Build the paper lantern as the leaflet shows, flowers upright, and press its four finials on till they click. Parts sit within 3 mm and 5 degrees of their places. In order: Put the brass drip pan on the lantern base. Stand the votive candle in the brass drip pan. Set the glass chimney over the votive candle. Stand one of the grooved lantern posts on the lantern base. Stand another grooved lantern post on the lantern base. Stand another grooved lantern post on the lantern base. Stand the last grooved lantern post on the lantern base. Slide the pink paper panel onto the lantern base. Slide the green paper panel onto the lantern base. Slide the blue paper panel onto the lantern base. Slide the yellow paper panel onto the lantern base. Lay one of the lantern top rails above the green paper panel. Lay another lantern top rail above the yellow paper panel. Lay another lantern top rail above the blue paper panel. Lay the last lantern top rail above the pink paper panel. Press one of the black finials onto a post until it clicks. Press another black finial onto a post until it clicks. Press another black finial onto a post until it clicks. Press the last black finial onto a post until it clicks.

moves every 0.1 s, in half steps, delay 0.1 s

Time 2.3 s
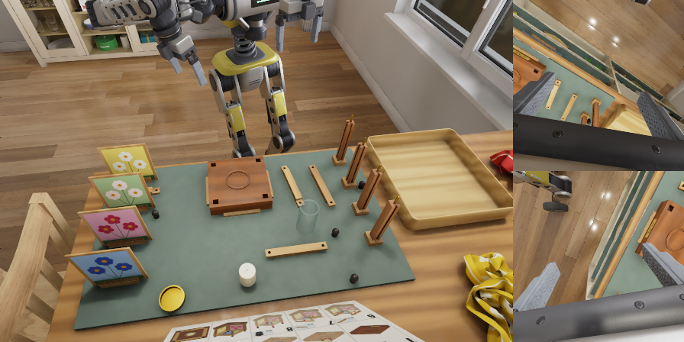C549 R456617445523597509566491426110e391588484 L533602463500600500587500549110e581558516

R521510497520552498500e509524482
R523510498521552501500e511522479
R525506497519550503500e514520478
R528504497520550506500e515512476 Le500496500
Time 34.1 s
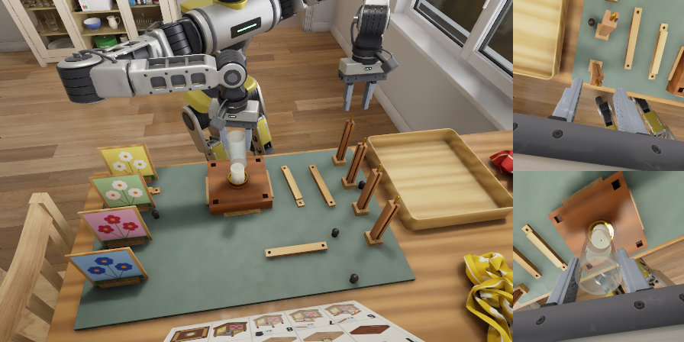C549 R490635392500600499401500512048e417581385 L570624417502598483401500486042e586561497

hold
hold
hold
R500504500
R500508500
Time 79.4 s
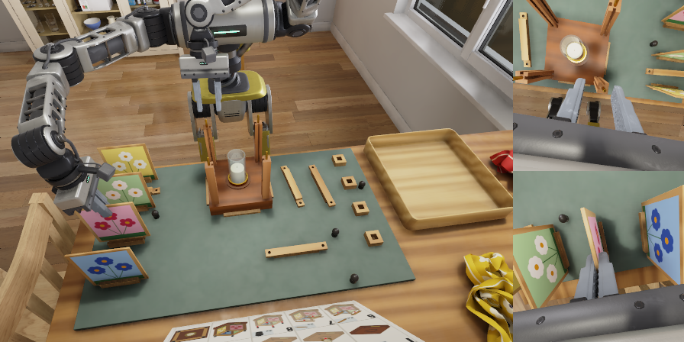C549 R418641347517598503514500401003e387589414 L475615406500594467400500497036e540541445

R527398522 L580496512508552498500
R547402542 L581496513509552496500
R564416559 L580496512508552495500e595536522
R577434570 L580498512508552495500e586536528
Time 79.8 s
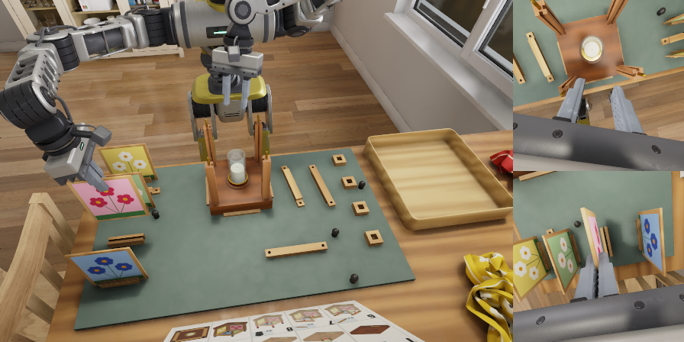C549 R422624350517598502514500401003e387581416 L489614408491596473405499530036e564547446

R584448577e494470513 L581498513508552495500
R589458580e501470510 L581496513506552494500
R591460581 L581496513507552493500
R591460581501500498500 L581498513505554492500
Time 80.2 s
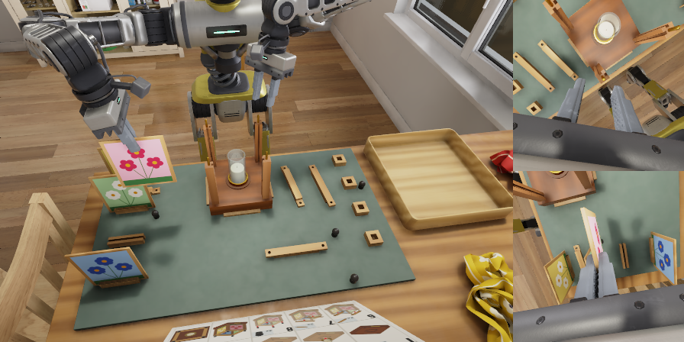C549 R441609368517599502514500401003e386574419 L509613411485598484427500568036e581556453

R590460578 L584498513504554493500
R592462579 L584496513504552493500
R591460581 L585496511504552490500
R589460580e549456498 L583496510502554489500e530522535
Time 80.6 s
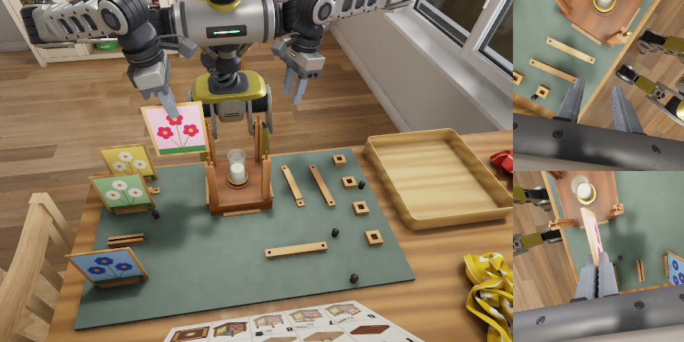C549 R461600385517599502514500401003e391568418 L527613414485599494459499591036e593565461

R587460579 L582496512501554491500
R582464576500502500500 L585496511501552491500
R576474567 L585496511501552491500
R554494546 L583496510499552490500
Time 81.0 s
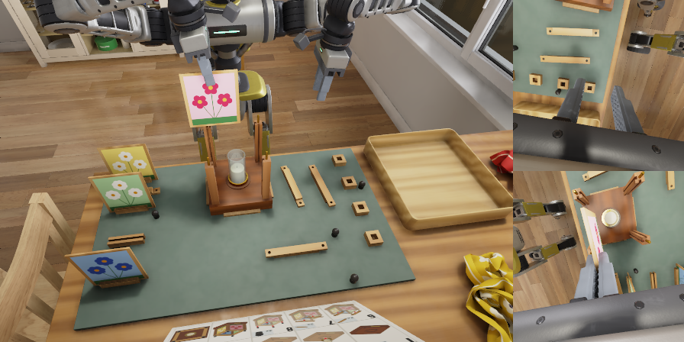C549 R479592403517599502513500401003e403559417 L546612417490600500497500600036e599571469

R529510525 L585496508499552490500
R510510511 L581498506498552492500
L576502507498548492500e515518536
R500502500 L557510507497536493500e510510530
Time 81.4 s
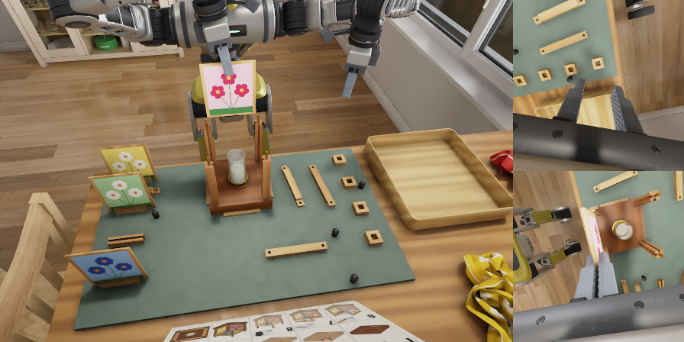C549 R487592409517599502513500401003e409556417 L564611419497600501535500594036e604576476

L534516502498522496500e507512519
L514512500499510497500
L504506500
hold
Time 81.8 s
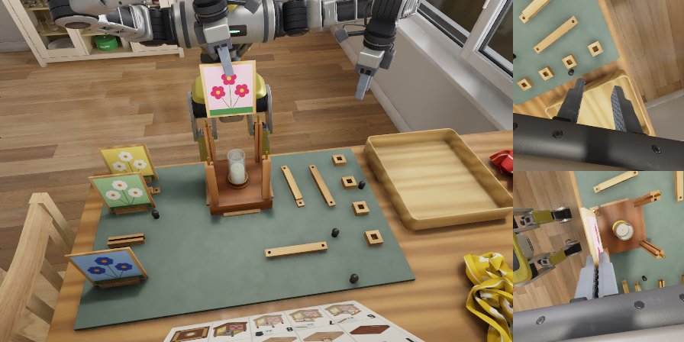C549 R487592410517599502513500401003e409557417 L573614420500600500552500585036e605579481

hold
hold
R500504500
R500508500
R500510500
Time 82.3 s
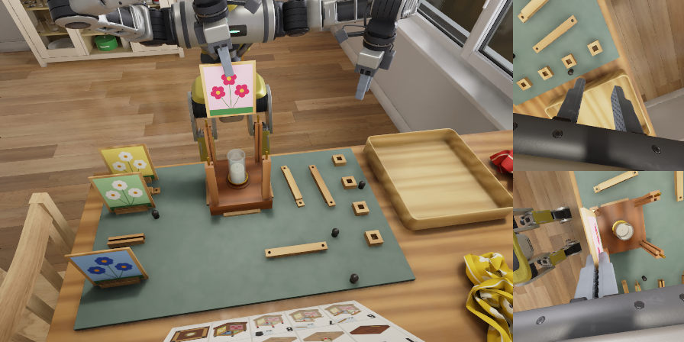C549 R487593410517599502513500401003e409557417 L573614420500600500552500585036e605579481

R500510500
R500510500
R500510500
R500510500
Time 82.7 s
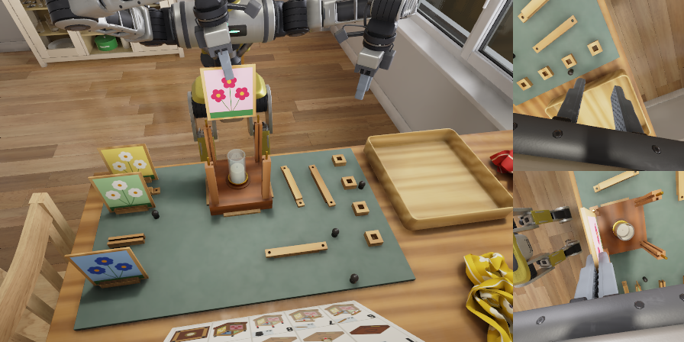C549 R487595410517599502513500401003e408558416 L573614420500600500552500585036e605579481

R500510500
R500510500
R500510500
R500510500
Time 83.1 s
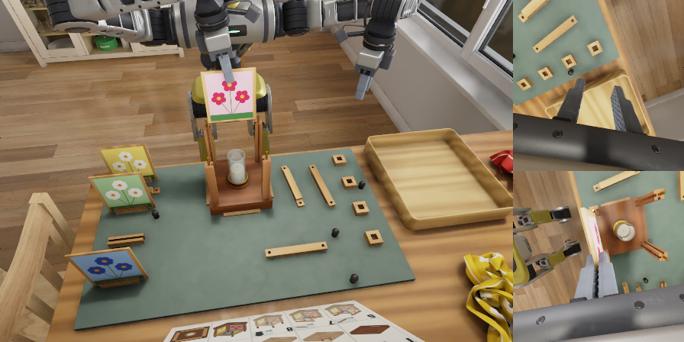C549 R487597410517599502513500401003e408559416 L572614420500600500552500585036e605579481

R500510500
R500510500
R500510500
R500510500
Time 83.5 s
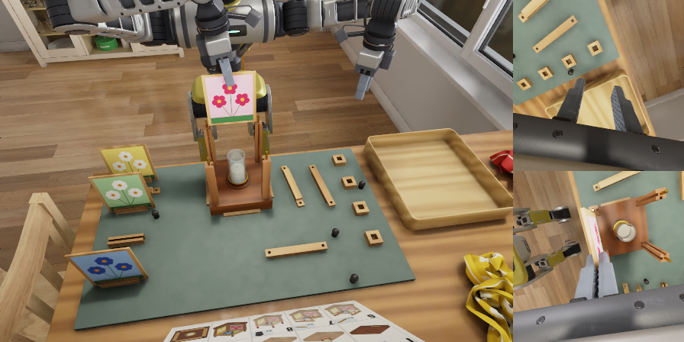C549 R487599410517599502513500401003e408560416 L572614420500600500552500585036e605579481

R498510499
R498510499
R500508500
hold
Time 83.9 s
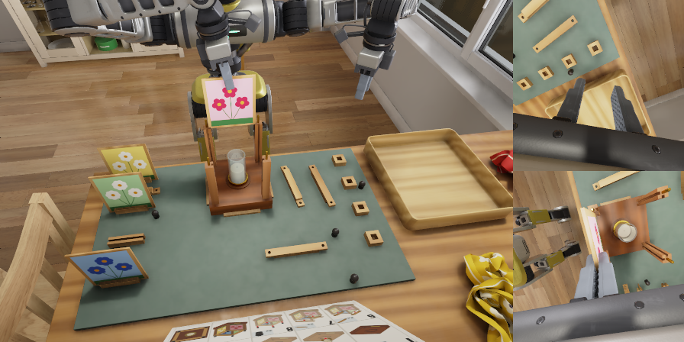C549 R487601409517599502513500401003e407561415 L572614420500600500552500585036e605579481

hold
R500500500
hold
R500504500
R500516500
R500534500
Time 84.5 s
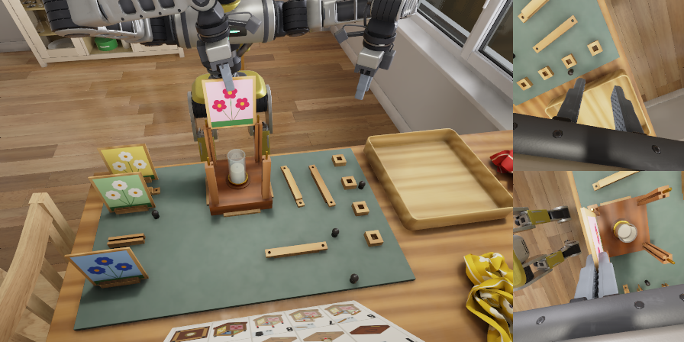C549 R487602410517599502513500401003e407561415 L573614420500600500552500585036e605579481

R500552500e494516494
R500564500e494520491
R500568500e495524490
R500568500
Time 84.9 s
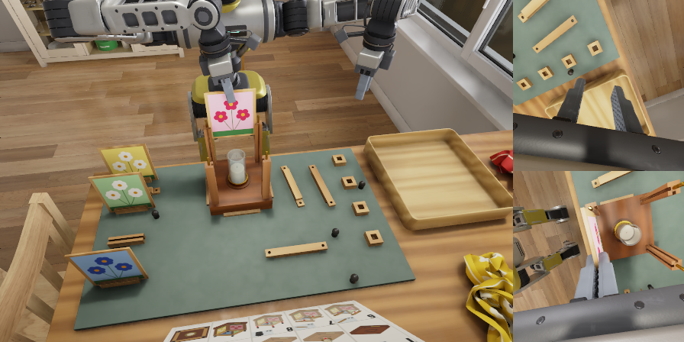C549 R487613410517599502513500401003e406564413 L573614420500600500552500585036e605579481

R500568500 L500500500
R500568500
R500566500
R500562500
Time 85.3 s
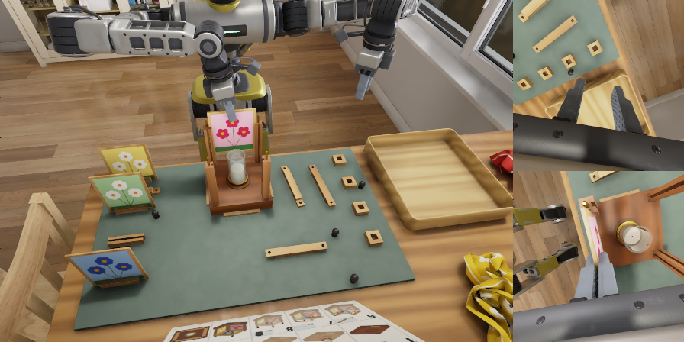C549 R487628410517599502513500401003e406571411 L573614420500600500552500585036e605579481

R500546500500498500500
R500528500
R500512500
hold
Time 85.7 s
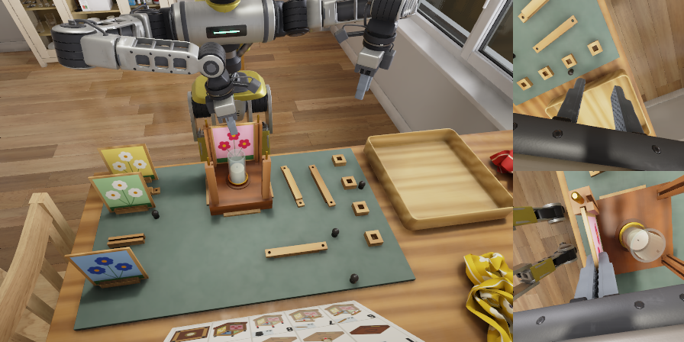C549 R487638409517599502514500401003e406576409 L572614420500600500552500585036e605579481

hold
R500502500500500500517
hold
hold
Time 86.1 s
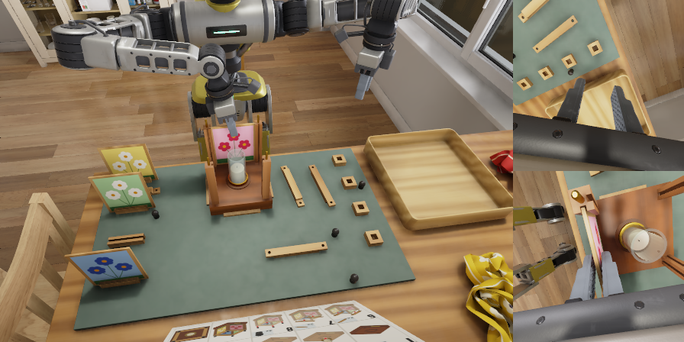C549 R487638410517599502514500401021e406576409 L572614420500600500552500585036e605579481

hold
R500496500
R500478500
R499456497
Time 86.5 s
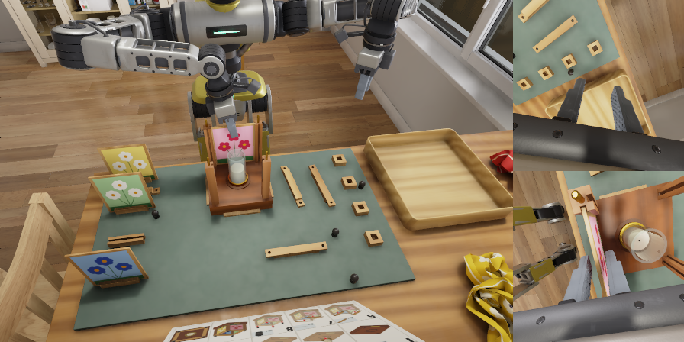C549 R487638410517599502514500401020e406576409 L572614420500600500552500585036e605579481

R495426497
R485406493500500500510e486456519
R462414481
R435440468
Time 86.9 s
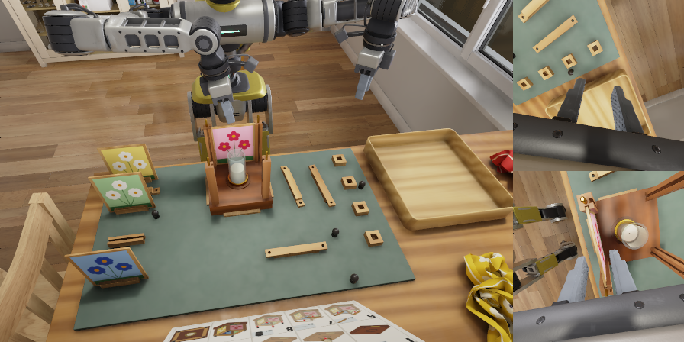C549 R485621408517598502514499401030e404569412 L573614420500600500552500585036e605579481

R408478454
R394506447
R388526446
R387532443e426534539
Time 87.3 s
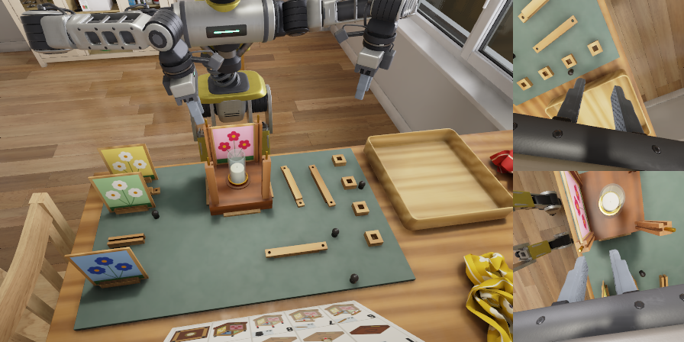C549 R465617398518598502514500401030e389571417 L572614420500600500552500585036e605579481

R389534444
R389532444
R388534446
R388534446
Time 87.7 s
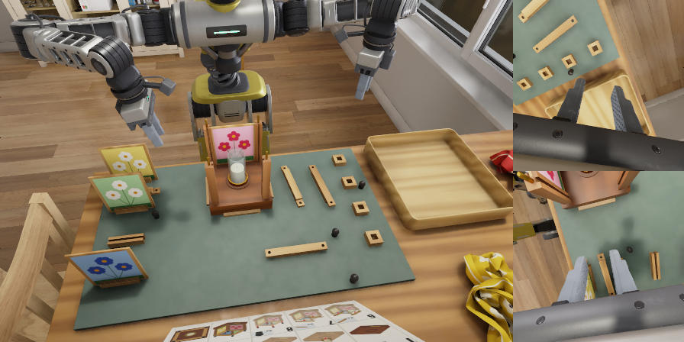C549 R440625386518598502514500401030e374579426 L572614420500600500552500585036e605579481

R392534446
R400532449e480514520
R426532463
R456530479
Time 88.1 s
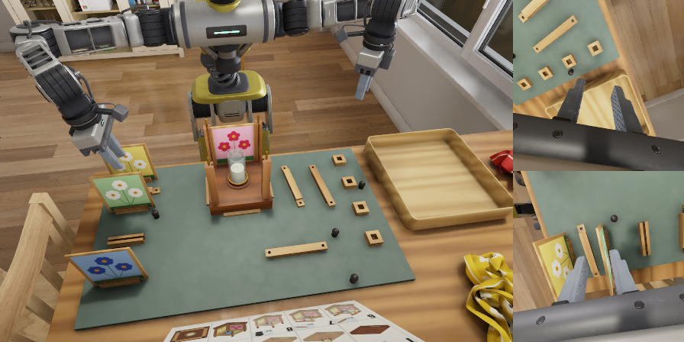C549 R418632375518598502514500401030e367585432 L572614420500600500552500585036e605579481

R480520490
hold
hold
hold
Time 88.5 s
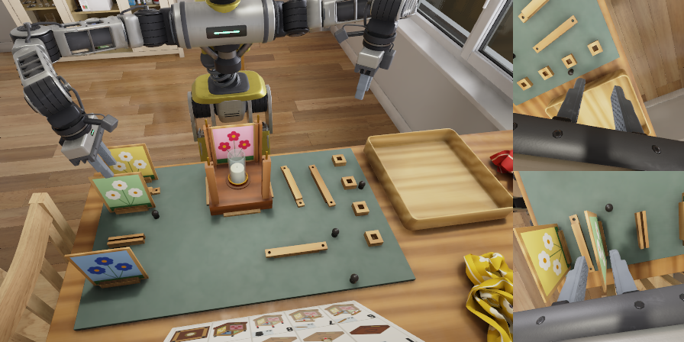C549 R414635373517598502514500401030e366586433 L572614420500600500552500585036e605579481

hold
hold
R502518501
R502536501
R500550500
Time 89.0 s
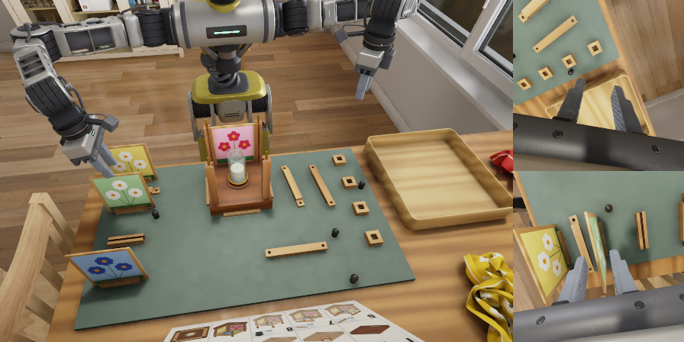C549 R414637373517598502514499401030e366587433 L573614420500600500552500585036e605579481

R500552500
R500540500
R500524500
R500512500
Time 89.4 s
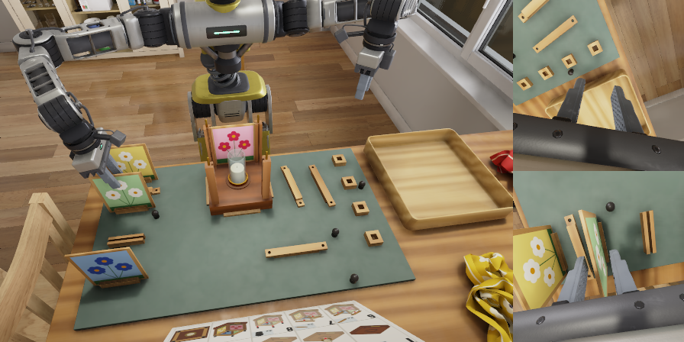C549 R414647373517598502514500401030e366590432 L572614420500600500552500585036e605579481

hold
hold
R500500500501500498470
hold
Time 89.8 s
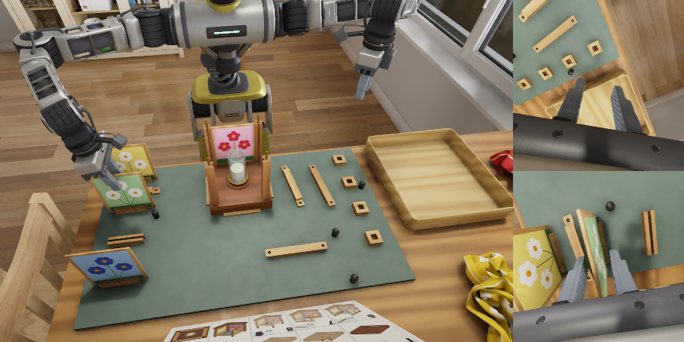C549 R414648373517599502514500401030e366590432 L572614420500600500552500585036e605579481

hold
hold
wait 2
R500482500
R500462500
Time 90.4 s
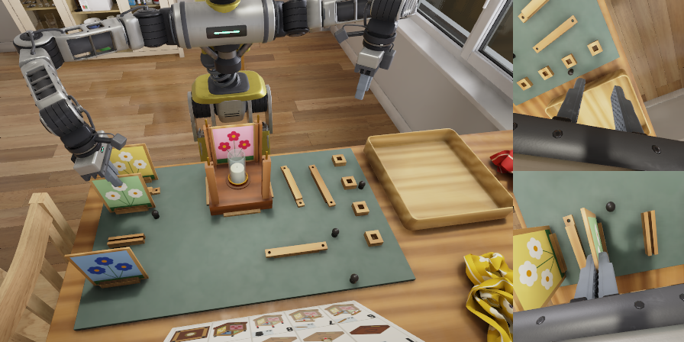C549 R414648373518598502514500401003e366590432 L572614420500600500552500585036e605579481

R500442500
R503428499500502500500
R509406501500504500500e509462496
R514388504502506501500e514456492
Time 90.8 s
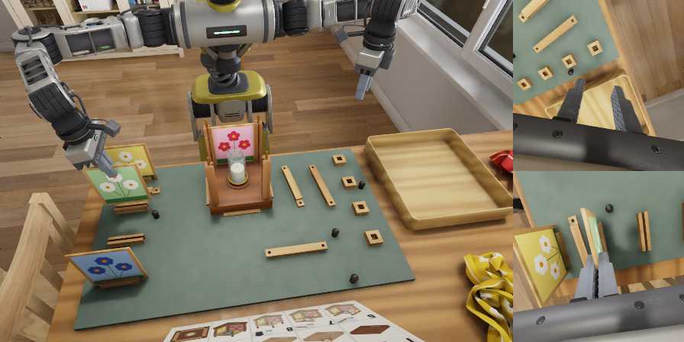C549 R414639373518598502514500401003e366587433 L572614420500600500552500585036e605579481

R525380506502512501500e519456488
R538386507500518500500
R553398510500526500500
R564412514500532500500
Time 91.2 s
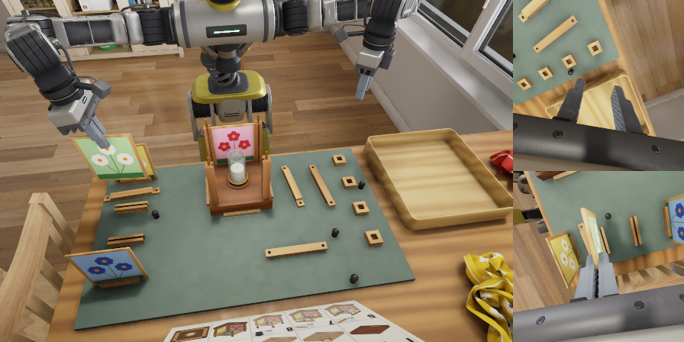C549 R420612374518598501505500400003e370578430 L572614420500600500552500585036e605579481

R576426517500536500500
R584440517500538500500
R588454518500542500500e546456484
R590468519500546500500e548454488
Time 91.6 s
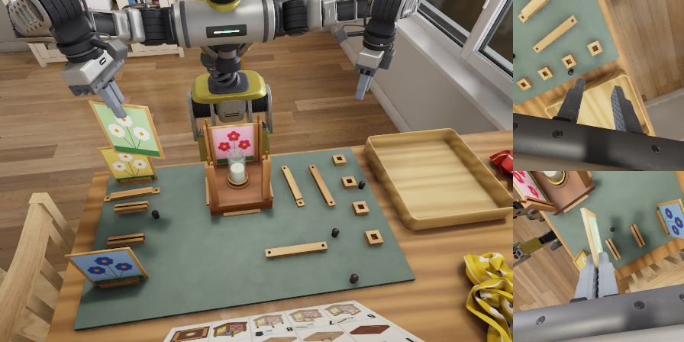C549 R436595377517598496478500402003e378569426 L572614420500600500552500585036e605579481

R593478521501546498500
R593484521499546497500
R594488519498546499500
R596490520500546500500
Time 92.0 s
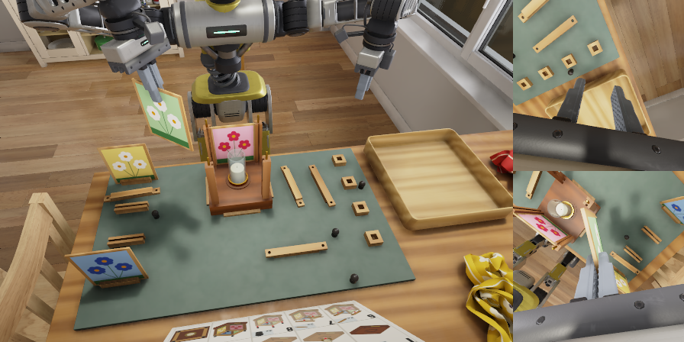C549 R453590381515598492451500413003e390560423 L572614420500600500552500585036e605579481

R595492522500546500500
R593490521498546499500
R593490521499546497500e583462503
R593492521501548498500
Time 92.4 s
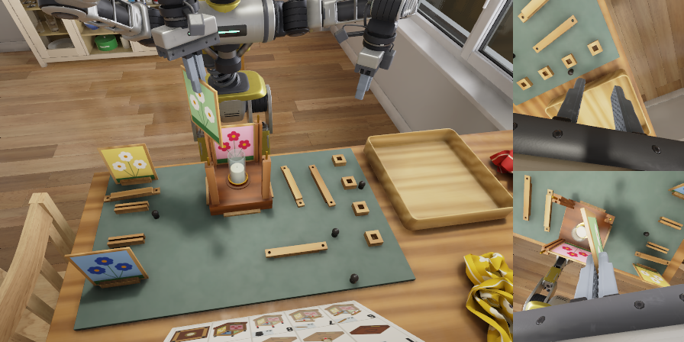C549 R476588387510598486421500438003e406552421 L572614420500600500552500585036e605579481

R593490521500548500500
R590492522498544499500
R583502519498540499500
R569516515500534500500
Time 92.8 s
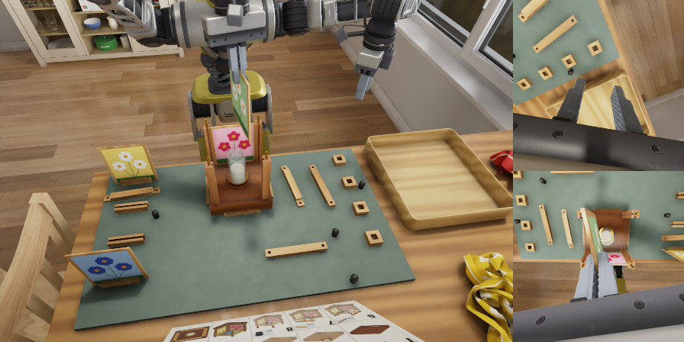C549 R496586391505598483405500469003e426546423 L573614420500600500552500585036e605579481

R543530511500522500500
R518536505
R504522500499502497500
R500508500
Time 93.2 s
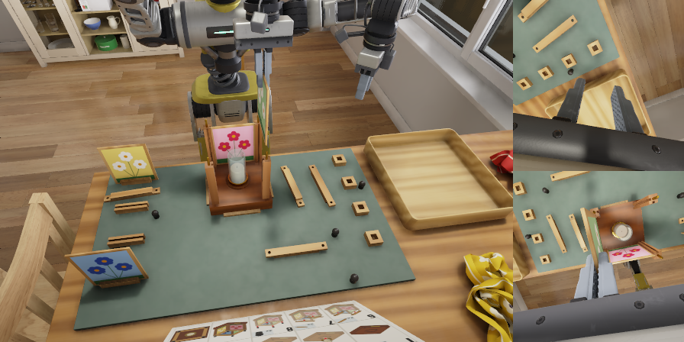C549 R507591394502598482401500486003e437547424 L573614420500600500552500585036e605579481

hold
hold
hold
R498504499
R500508500
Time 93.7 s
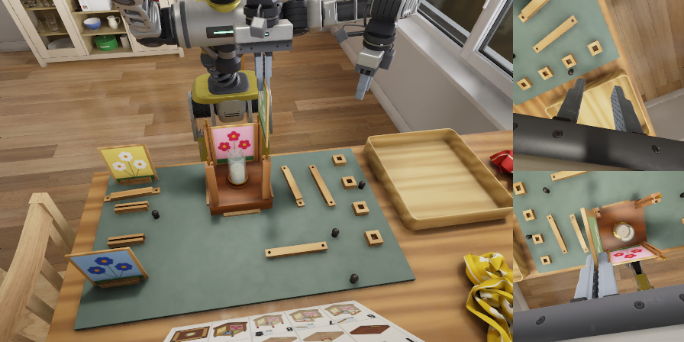C549 R507592394503598482401500486003e436547423 L572614420500600500552500585036e605579481

R500510500
R500510500
R500510500
R500510500
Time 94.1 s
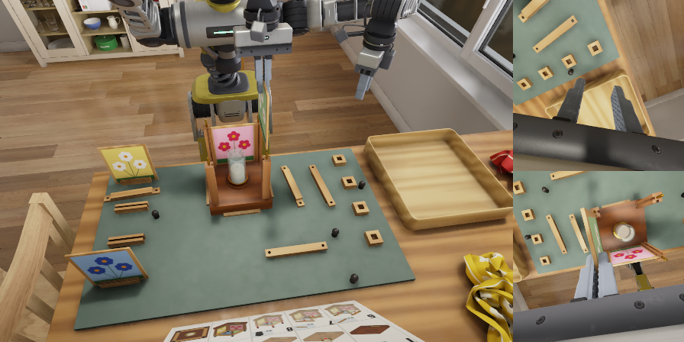C549 R507594394503598482401500486003e436548423 L572614420500600500552500585036e605579481

R500510500
R500510500
R500510500
R500510500
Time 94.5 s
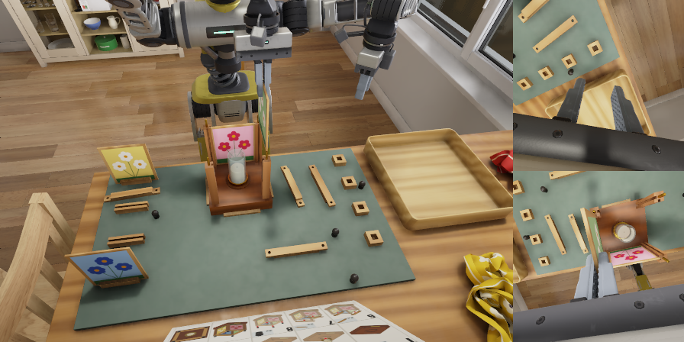C549 R507596394503598482401500486003e435548422 L572614420500600500552500585036e605579481

R500510500502500501500
R500510500
R500512500
R500510500
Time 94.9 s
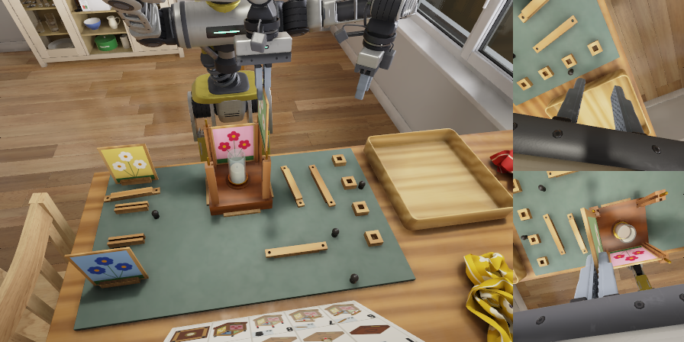C549 R507599394503598483401500486003e436549421 L572614420500600500552500585036e605579481

R500510500
R500510500
R500510500
R500510500
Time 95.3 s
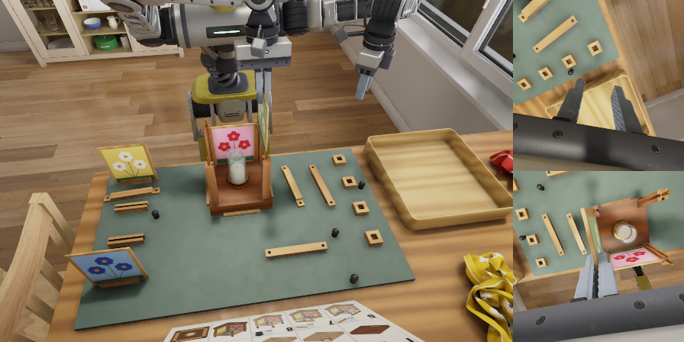C549 R507601394503598483401500486003e435550421 L572614420500600500552500585036e605579481

hold
hold
hold
R500516500
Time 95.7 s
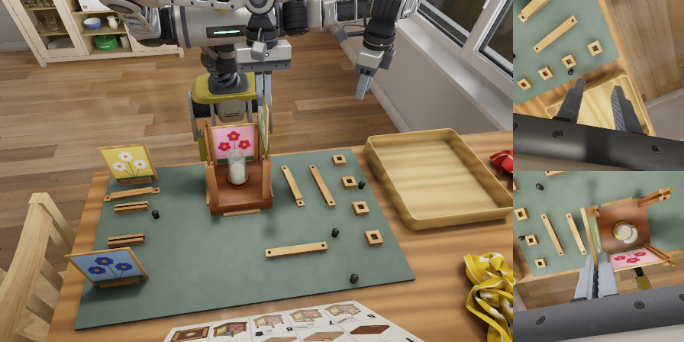C549 R507602394503598483401500486003e435550420 L572614420500600500552500585036e605579481

R500536500
R500554500
R500562500
R500568500
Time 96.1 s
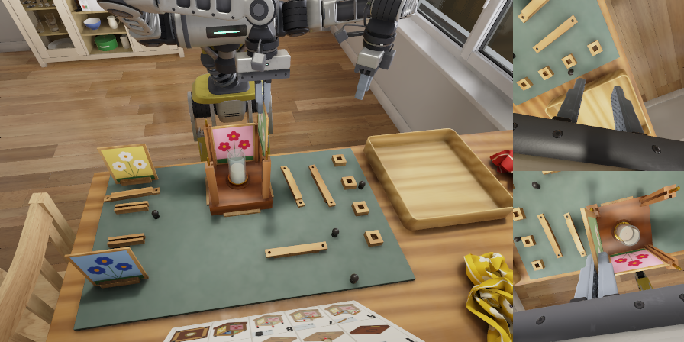C549 R507609394502598483401500486003e435552419 L572614420500600500552500585036e605579481

R500570500e504516490
R500570500e506516490
R499566502e506522487
R499566502
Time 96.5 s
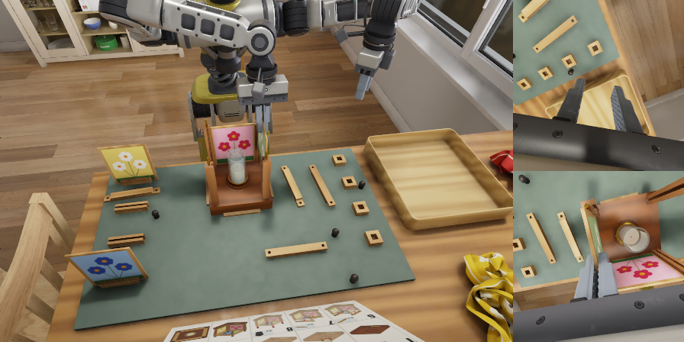C549 R507624394502598483401500486003e436557416 L572614420500600500552500585036e605579481

R500562500
R500546500
R500528500
R500512500
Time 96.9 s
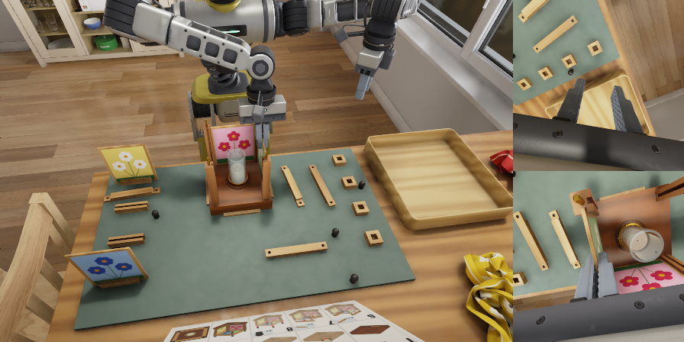C549 R507637394502598483401500486003e437562413 L573614420500600500552500585036e605579481

hold
hold
R500500500
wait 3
R500500500500500500517
hold
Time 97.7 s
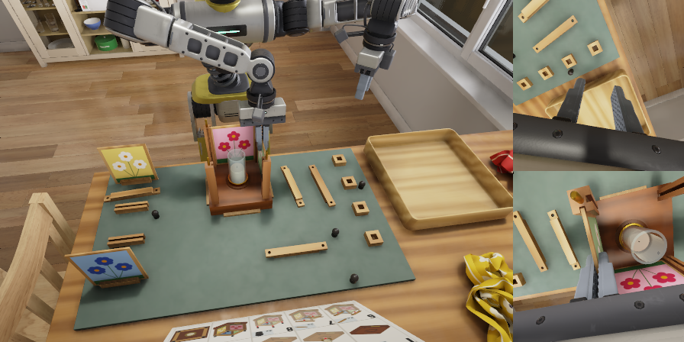C549 R507638394502598483401500486003e437562413 L572614420500600500552500585036e605579481

hold
hold
hold
R500490500
